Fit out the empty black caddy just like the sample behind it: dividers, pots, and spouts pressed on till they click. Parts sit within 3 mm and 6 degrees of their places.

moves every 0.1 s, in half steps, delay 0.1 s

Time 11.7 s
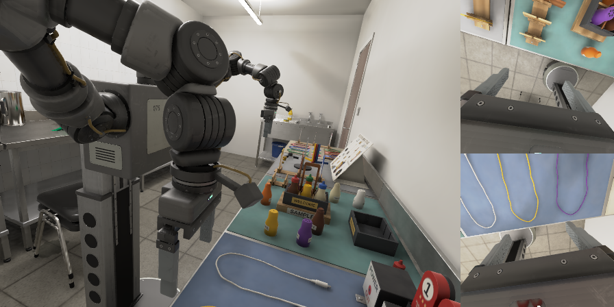C515 R490563325500600500470500405110e434469310 L551547537500600500470500405110e499462569

hold
R500496500
R499488502
R493474505
R488460509
R485454510
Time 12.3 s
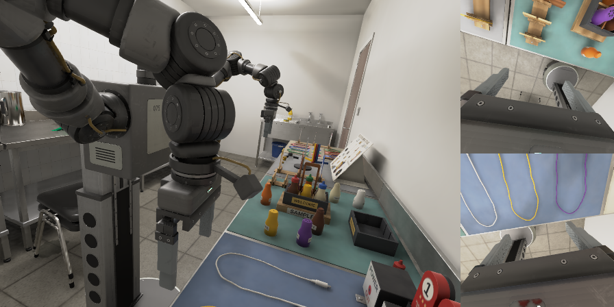C515 R489559325500600500470500405110e432468311 L551547537500600500470500405110e499462569

R487456511
R492470507
R496486503
R500496500
hold
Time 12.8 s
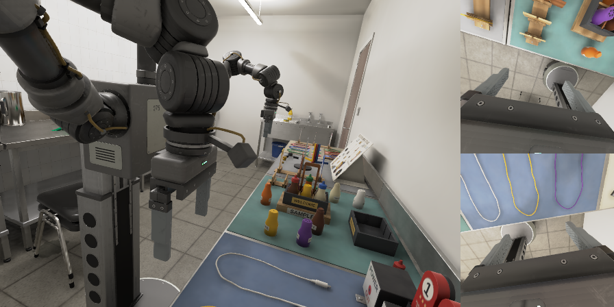C515 R487551327500600500470500405110e428464313 L551547537500600500470500405110e499462569

hold
hold
B500500501
B500500506
B500500515
B500500526
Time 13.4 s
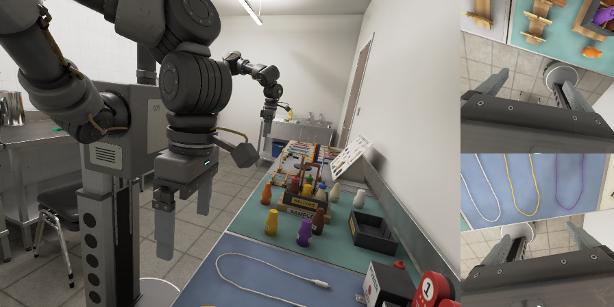C515 R488551328500600500471500404110e429463313 L550547539500600500471500404110e498462570

L498500504 B500500537
R503498504 B500500547
B500500555
R501500503 B500500561
L499500502 B500500568
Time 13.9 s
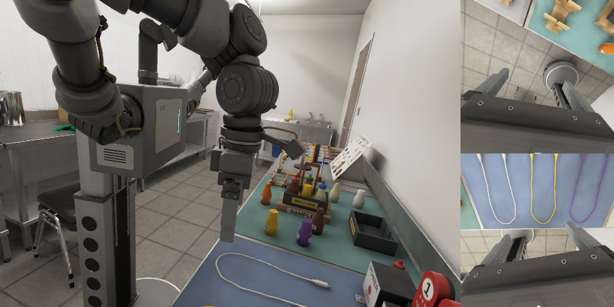C515 R508551341500600500487500401110e449463317 L534547559500600500487500401110e481462581

B500500574
R499498502 B500500578
B500500581
B500500580
R500500500 L497500501 B500500581
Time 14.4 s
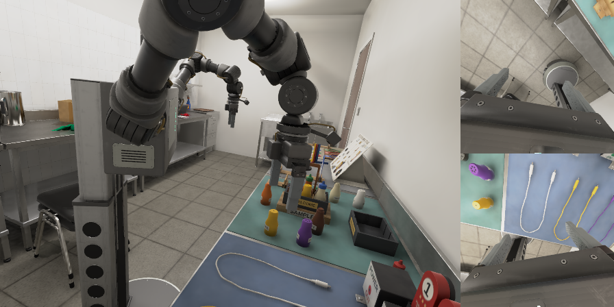C515 R536551372500600500515500401110e486463331 L500547589500600500515500401110e444462594

B500500579
B500500577
B500500572
B500500566
L501498498 B500500560
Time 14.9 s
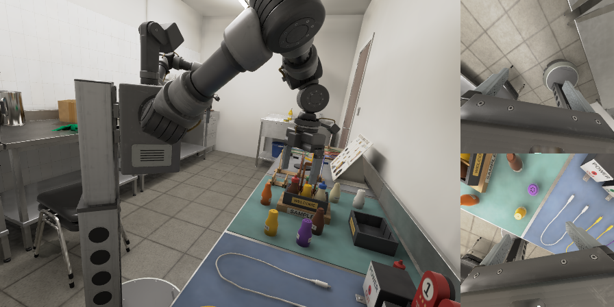C515 R554551409500600500542500409110e518463357 L459548607500600500542500409110e402462596

R499500497 B500500550
L504498497 B500500541
R500500496 B500500532
B500500523
B500500512
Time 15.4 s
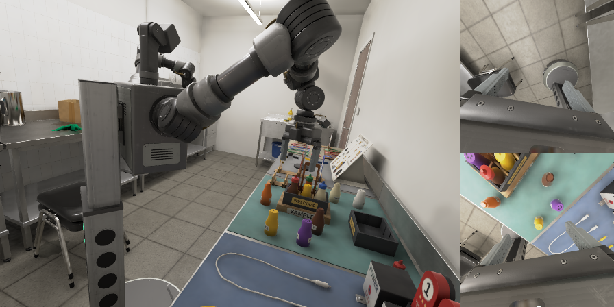C515 R560551432500600500556500417110e534463376 L434547612500600500557500418110e378462591

R499500497 L503500499 B502500507
B507500512
R503502499 B515500526
R504502505 L501502503 B523501540
B529501552
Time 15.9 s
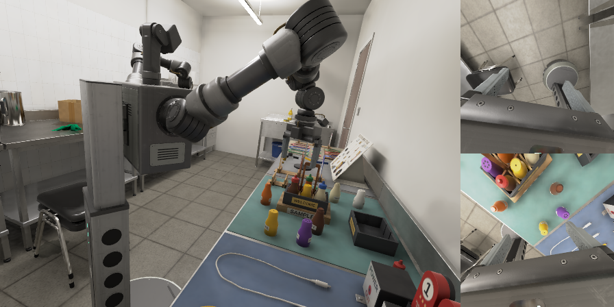C515 R564551442500600500562500421110e541463384 L427547614500600500562500421110e373462590

R501500510 L498504508 B534502561
B539502569
B542503574
R499500502 B542503575
L499502502 B541503573
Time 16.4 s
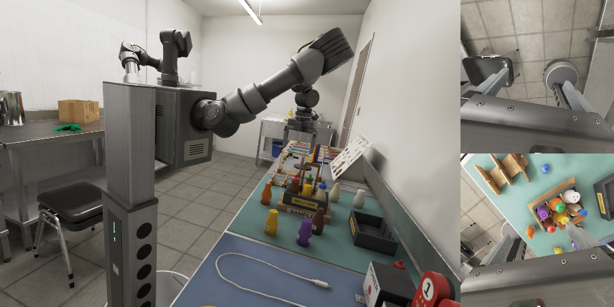C515 R577551494500600500579500439110e568463429 L402547626500600500579500439110e356462589

B540503568
B536502563
B530502553
B524501542
R499498493 L502496496 B517501530
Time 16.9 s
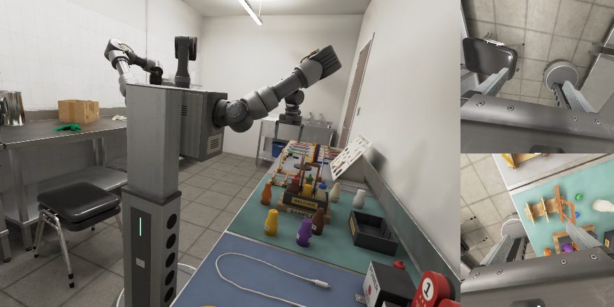C515 R578552544500600500591500459110e584463480 L376548631500600500591500459110e339462583

R501498494 B509501516
R502500492 L504498497
hold
hold
hold
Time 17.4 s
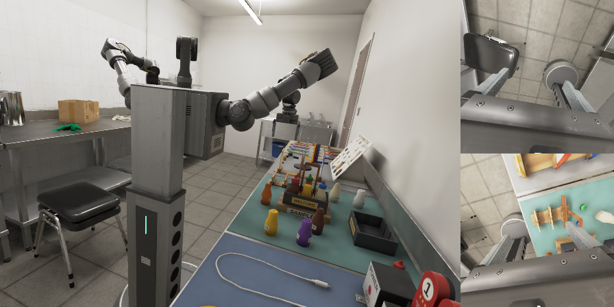C515 R577552551500600500593500463110e586463492 L372547631500600500593500463110e336462582

hold
B500500500
R500498500 L500506500
Re493508496 L501514498e500516500
Re490514493 L501524498e501526498
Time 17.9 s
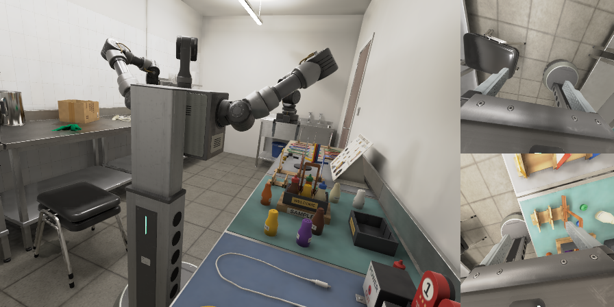C515 R577551552500600500593500463110e586463492 L372548632500600500593500463110e336462582

Re489518492 L500530500e501532498
Re488516493 L499530502e500530500
R500500500e489516494 L498528499e500530500
Re491512495 L500520500e500522500
L501510498
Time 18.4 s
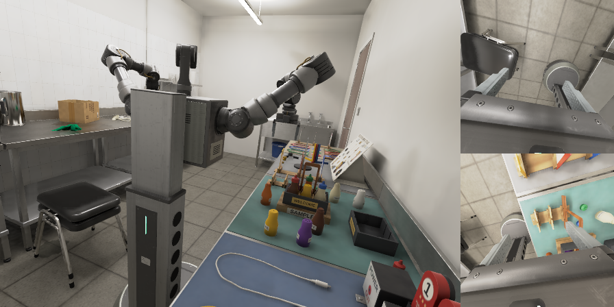C515 R577551552500600500593500463110e584468490 L372556631500600500593500463110e336470582

hold
hold
hold
hold
R497510496500500500460
R496522491500500500460
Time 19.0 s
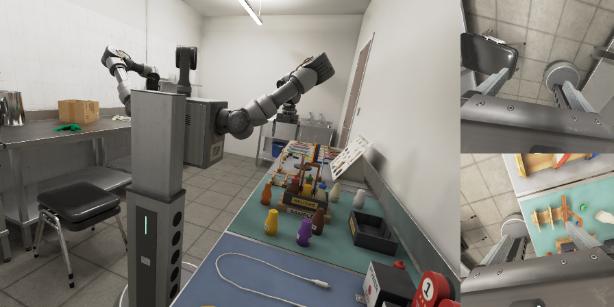C515 R577551552500600500593500463110e583468490 L372557631500600500593500463110e336471582

R491546484500500500460 L500500500
R487568477500500500460
R485588474500500500460
R482600470500498500460
R480604469
